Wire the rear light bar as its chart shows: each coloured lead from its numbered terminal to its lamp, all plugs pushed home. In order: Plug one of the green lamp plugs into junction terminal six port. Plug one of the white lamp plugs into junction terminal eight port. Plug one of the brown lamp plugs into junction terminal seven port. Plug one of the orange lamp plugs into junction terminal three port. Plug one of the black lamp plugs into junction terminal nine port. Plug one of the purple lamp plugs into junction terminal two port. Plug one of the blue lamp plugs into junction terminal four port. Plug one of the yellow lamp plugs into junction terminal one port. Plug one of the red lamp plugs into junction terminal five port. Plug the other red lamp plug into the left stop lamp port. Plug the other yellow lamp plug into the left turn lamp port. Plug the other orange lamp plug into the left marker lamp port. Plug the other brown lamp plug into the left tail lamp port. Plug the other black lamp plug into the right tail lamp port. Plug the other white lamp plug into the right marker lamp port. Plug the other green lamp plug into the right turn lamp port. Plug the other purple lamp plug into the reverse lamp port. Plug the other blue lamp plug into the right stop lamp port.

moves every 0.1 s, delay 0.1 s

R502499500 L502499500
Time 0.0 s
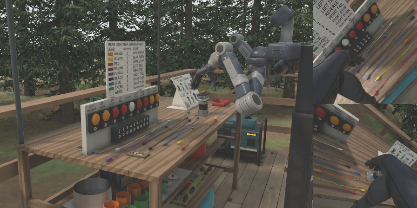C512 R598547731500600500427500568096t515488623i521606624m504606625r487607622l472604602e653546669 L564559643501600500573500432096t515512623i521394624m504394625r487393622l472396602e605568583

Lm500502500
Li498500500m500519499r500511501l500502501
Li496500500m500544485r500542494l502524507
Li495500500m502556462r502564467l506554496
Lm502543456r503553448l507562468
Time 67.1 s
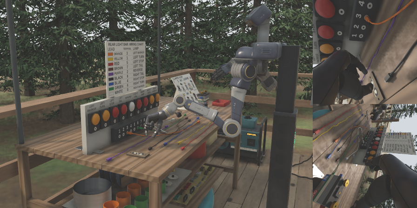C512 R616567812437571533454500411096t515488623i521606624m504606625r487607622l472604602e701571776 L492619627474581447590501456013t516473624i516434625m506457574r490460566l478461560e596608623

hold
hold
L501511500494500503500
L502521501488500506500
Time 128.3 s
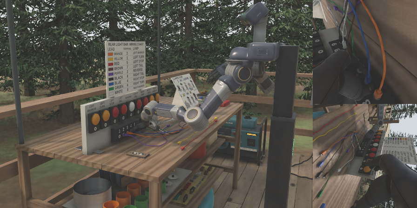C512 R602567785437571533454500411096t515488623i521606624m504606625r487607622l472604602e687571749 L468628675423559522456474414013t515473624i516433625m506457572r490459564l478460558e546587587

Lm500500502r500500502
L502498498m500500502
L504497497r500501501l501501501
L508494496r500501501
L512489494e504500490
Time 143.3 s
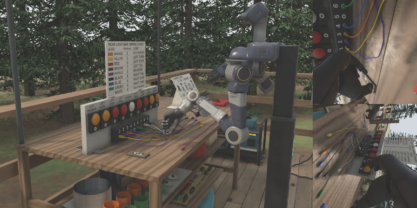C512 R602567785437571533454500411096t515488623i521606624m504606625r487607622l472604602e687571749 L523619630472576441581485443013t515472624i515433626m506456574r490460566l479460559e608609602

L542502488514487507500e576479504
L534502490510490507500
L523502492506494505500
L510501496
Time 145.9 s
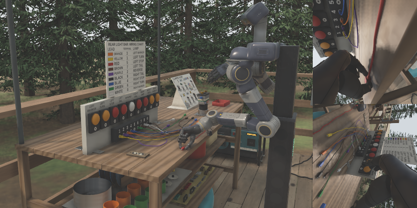C512 R602567785437571533454500411096t515488623i521606624m504606625r487607622l472604602e687571749 L536636628465562430590501456007t515469624i515438626m506456574r490460566l479461559e636600600

Lt501494500i501506500
Lt500494500i501507500
Lt500498499i501505498
Lt501493497i502510496m500500498r500500498l500500499
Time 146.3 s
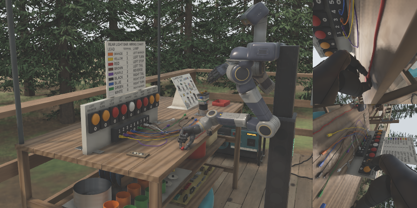C512 R602567785437571533454500411096t515488623i521606624m504606625r487607622l472604602e687571749 L536636628465562430590501456002t515466625i516441627m506456574r490460566l479461560e636600600

Lt502487495i503514494m500500497r500500497l501500497
Lt502489496i502511496m500500497
Lt501488497i502512496m500500497r500500497
Lt501487496i502513495m500500497r500500497l501500498
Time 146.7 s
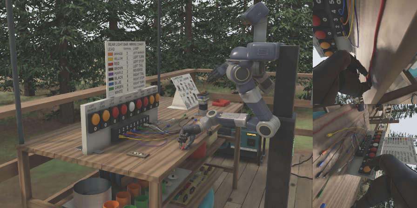C512 R602567785437571533454500411096t515488623i521606624m504606625r487607622l472604602e687571749 L536636628465562430590501456001t515465624i516442626m506456571r490460563l479461557e636600600

Lt501486496i502515495m500500497l500500498
Lm500500497r500500497l500500498
Lm500500497r500500497l500500498
L500499499t502486495m500500497l500499498
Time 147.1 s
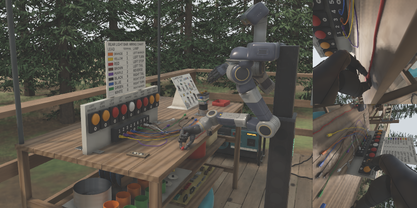C512 R602567785437571533454500411096t515488623i521606624m504606625r487607622l472604602e687571749 L536636628465562430590501456001t515465624i516442626m506456568r490460560l479461555e636600600

L500490499m500500497r500499497l500499498
L500479499500502500500t502488496i502512495m500500497l500499498
L499468500499509499500t501493498i501508497m500500497e509495498
L496463503497517499500t501494499i501506498m500499499r499498499l500499499e510493494
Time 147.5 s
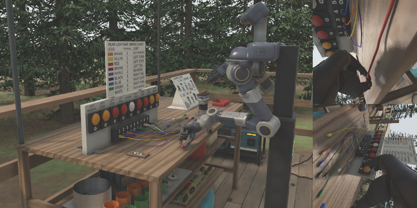C512 R602567785437571533454500411096t515488623i521606624m504606625r487607622l472604602e687571749 L536630628463562431588500453001t515465624i516443626m506456564r490459557l479459552e637599600

L487471512496522499500t501493498i501507498r499498500l500499500
L476483521495524499500t501491497i501509497
L469492526495524499500t501492498i501508498
L467497528496525499500t501491498i501509497
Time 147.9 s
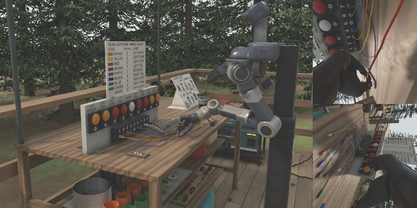C512 R602567785437571533454500411096t515488623i521606624m504606625r487607622l472604602e687571749 L526619637441558444565494424002t515465624i516442626m506455564r490457557l478458552e631602598

L468499528496525499500t502490497i502511496r500500499
L469500527496525499500t502489496i502512495m500500499l500500499
L469500527496525498500t502487495i502513495r500499499
L468500527496525498500t501485495i502514495
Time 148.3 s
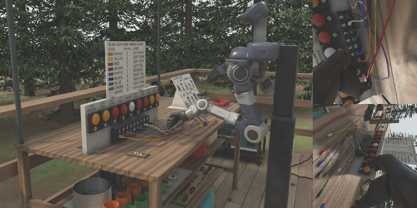C512 R602567785437571533454500411096t515488623i521606624m504606625r487607622l472604602e687571749 L513619649426556463537488408002t515466624i516443625m506455563r490458556l478458551e614608599

L467501527496525498500
L467502527497525499500
L467503526497525499500t502486496
L468506526496525498500
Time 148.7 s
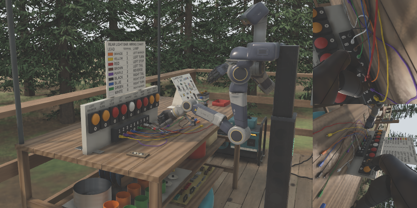C512 R602567785437571533454500411096t515488623i521606624m504606625r487607622l472604602e687571749 L496619664418556492496481402001t515465624i516442626m507455563r490457556l478458551e594610603

L469511526496525498500
L470515526496525498500
L474516522496521498500
L479514517497515499500
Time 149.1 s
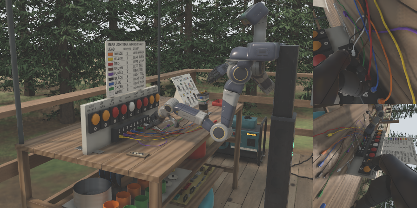C512 R602567785437571533454500411096t515488623i521606624m504606625r487607622l472604602e687571749 L483625677421559517463475411001t515465624i516442626m507455563r490457556l478458551e573606605

L484510513499509499500
L488505508
L494502503
Lt501491497i502511496
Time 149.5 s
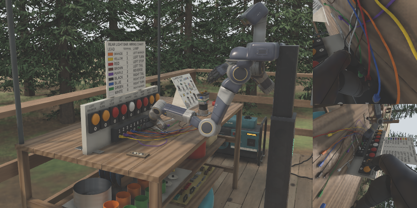C512 R602567785437571533454500411096t515488623i521606624m504606625r487607622l472604602e687571749 L478628682423559523455475414001t515465624i516442626m507455563r490457556l478458551e565603607

Lt500495498i501507498
Lm500500501r500501501l501500501
L500500499t501494498
L497500501m500501502
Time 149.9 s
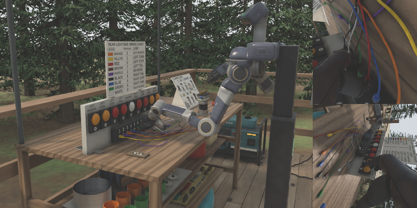C512 R602567785437571533454500411096t515488623i521606624m504606625r487607622l472604602e687571749 L477628682423559522456475414002t515466624i516442626m507455564r490458557l478458552e565603607

L494500502
L493499503
L494499503
L496499501499500501500
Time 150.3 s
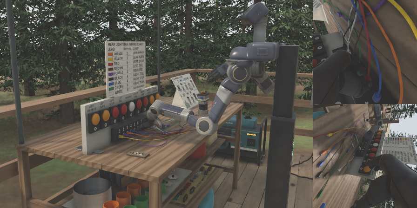C512 R602567785437571533454500411096t515488623i521606624m504606625r487607622l472604602e687571749 L475628683423560522455475414002t515466624i516442626m507456565r490458557l478458552e562601608

hold
L500499499
hold
Lt500492498i501508497r500500501l500501501
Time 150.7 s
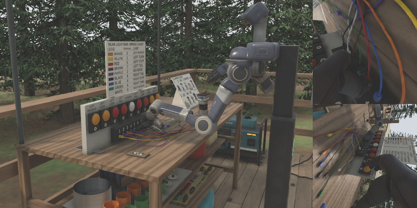C512 R602567785437571533454500411096t515488623i521606624m504606625r487607622l472604602e687571749 L474628683422559522456473414002t515466624i516442626m507456565r490458557l478459552e562601608

Lt501488496i502513495
L499500499t501486496i503514495m500499499r500500499l500500499
L498500499
L497499499i502514495m500499498r500499498
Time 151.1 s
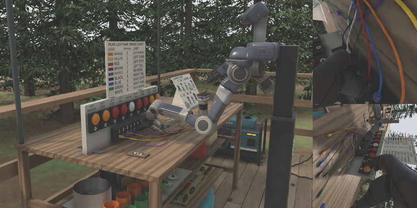C512 R602567785437571533454500411096t515488623i521606624m504606625r487607622l472604602e687571749 L474628683422559522456473414001t516465624i517442626m507455564r490458557l478459552e562601608

L496499500t501483494i502517493
L495499500t502481493i503521492
Lt502478491i504523490
Lt502475490i503526488
